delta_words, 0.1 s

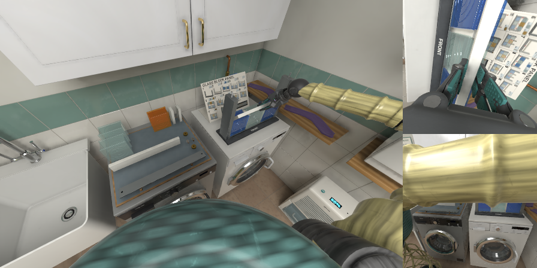R 392 519 701, -29 82 50, -41 -58 71, 20. Base. Head -8 48. Camera 1593, 0 75 67, 100 0 0

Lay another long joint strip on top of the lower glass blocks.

R left 4 away 7 close 8 E500500
